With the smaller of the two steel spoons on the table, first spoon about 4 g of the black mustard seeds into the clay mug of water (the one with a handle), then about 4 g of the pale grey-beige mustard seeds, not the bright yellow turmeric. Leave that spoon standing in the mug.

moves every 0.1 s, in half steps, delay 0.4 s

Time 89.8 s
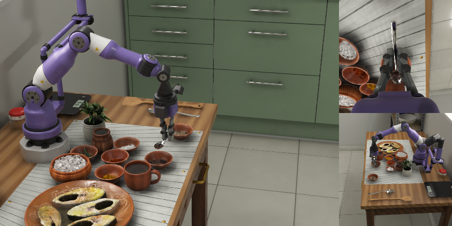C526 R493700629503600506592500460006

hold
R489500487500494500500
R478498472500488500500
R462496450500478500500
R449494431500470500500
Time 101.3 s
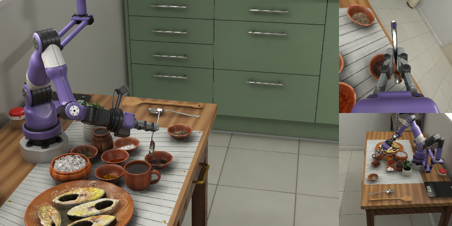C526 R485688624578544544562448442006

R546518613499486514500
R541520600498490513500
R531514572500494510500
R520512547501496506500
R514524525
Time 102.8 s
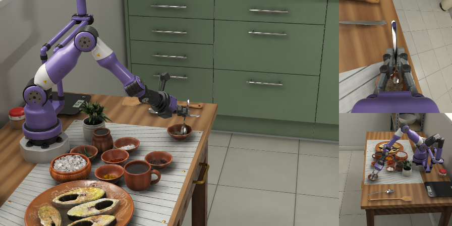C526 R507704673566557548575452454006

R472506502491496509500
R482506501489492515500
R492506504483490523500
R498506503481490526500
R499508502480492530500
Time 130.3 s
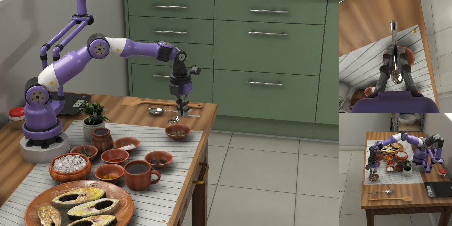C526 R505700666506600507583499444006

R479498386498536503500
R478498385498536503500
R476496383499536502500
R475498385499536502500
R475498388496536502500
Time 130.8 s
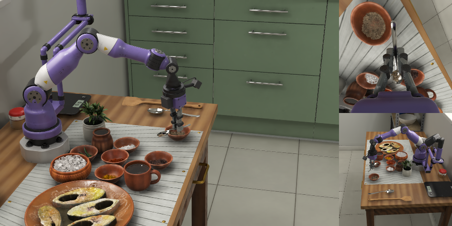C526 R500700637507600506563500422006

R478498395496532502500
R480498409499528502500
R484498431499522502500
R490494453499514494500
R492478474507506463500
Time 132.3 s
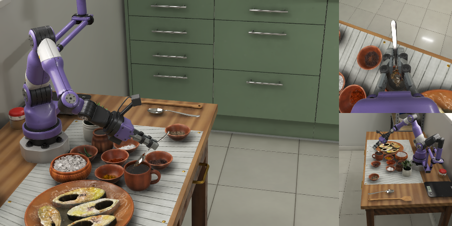C526 R482684591586549517519500402006

R500552500497500510500
R500540500499500509500
R499528502498500506500
R499514502
hold
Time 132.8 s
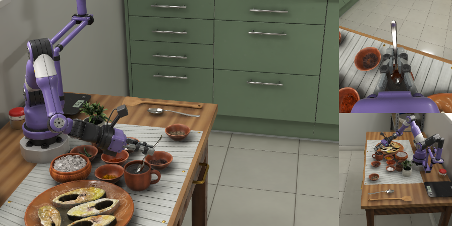C526 R481693590588544518520500402006

R498500499
hold
hold
hold
hold
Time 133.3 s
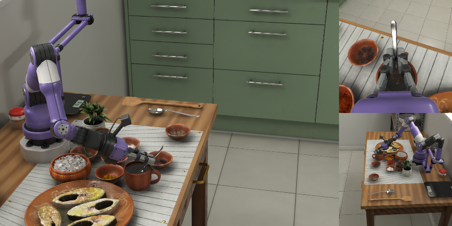C526 R480698590586547517520499402006

R501500498500500500510
R501500498500500500508
hold
hold
hold
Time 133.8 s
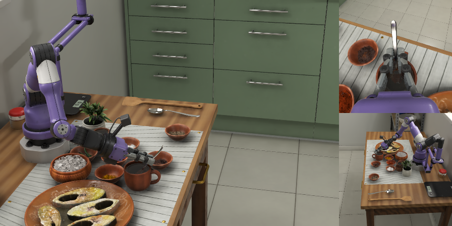C526 R480698590586547517520499402006

hold
R500500500500500500512
hold
hold
hold
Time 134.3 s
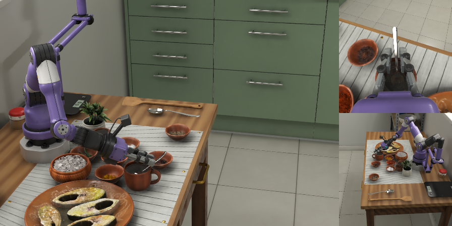C526 R480698590586547517520499402014

hold
hold
R498496499
R488480499500500503500
R476458495501500506500
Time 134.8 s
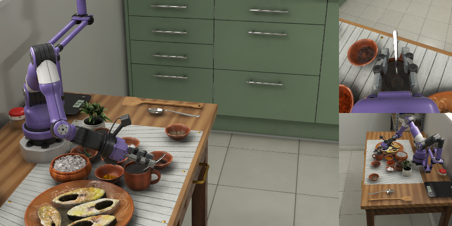C526 R480698590586547517520499402026

R472436494497500510500
R472418494498500513500
R474406496498498516500
R479404495497498518500
R485412497495500516500
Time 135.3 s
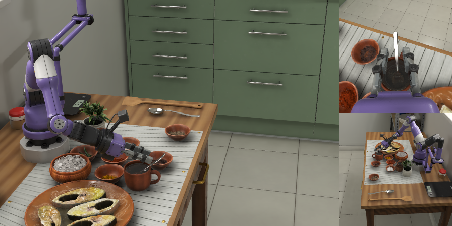C526 R477691589585550517520500402026

R488426499498500513500
R494454498500500507500
R498484499
hold
hold
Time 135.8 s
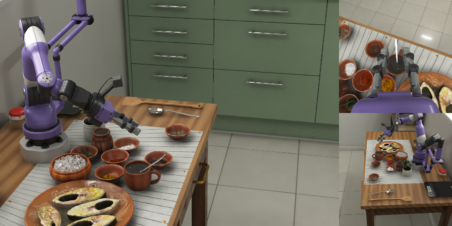C526 R471669588577562515520500402026

hold
hold
hold
hold
hold
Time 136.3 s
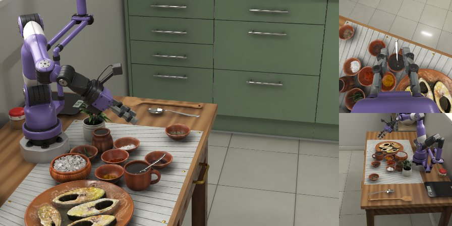C526 R470663588575564515520500402026

hold
hold
hold
hold
hold
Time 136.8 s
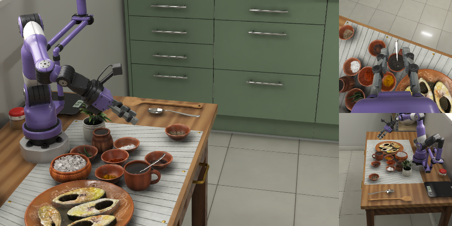C526 R470663588575564515520500402026

hold
hold
hold
hold
hold
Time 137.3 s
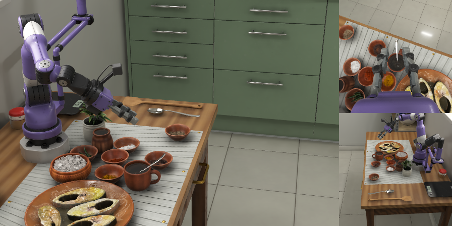C526 R470663588575564515520500402026

hold
hold
hold
hold
hold
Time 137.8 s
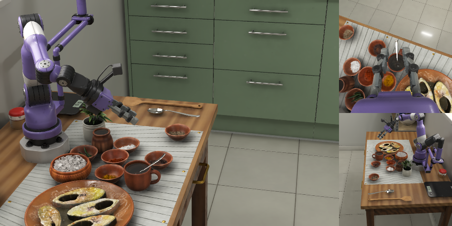C526 R470663588575564515520500402026

done
